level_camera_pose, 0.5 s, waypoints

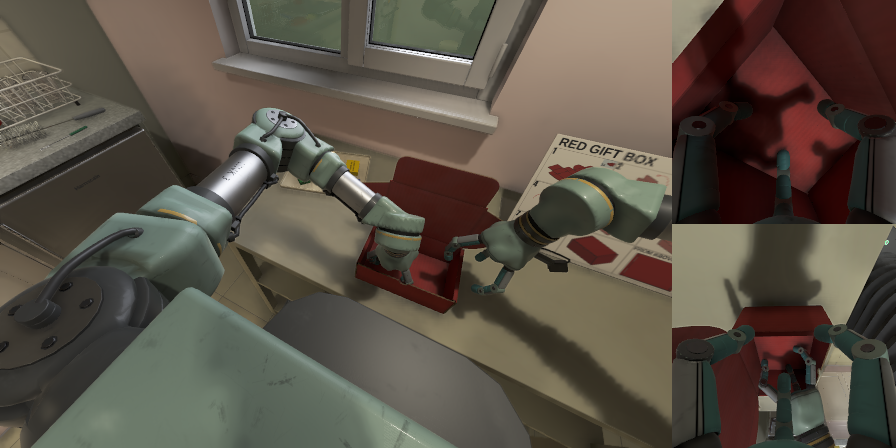R 295 474 255, -22 97 10, -81 -13 -57, 76, tips 0 -46 147, 41 23 147, -40 23 146. L 160 570 318, 20 95 25, 60 -32 73, 80, tips 0 50 146, 40 -25 146, -40 -24 146. Base. Head 27 52. Camera 596, 0 79 62, 100 0 0
R574618314478597510419487443076t500500500i500500500m500500500 L540643330520595525560468573080t500500500i500500500m500500500 B500500500 E500500

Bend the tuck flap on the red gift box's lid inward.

R585587314424553538436450441076 L541646329520595526559467574101i503490501m480492501
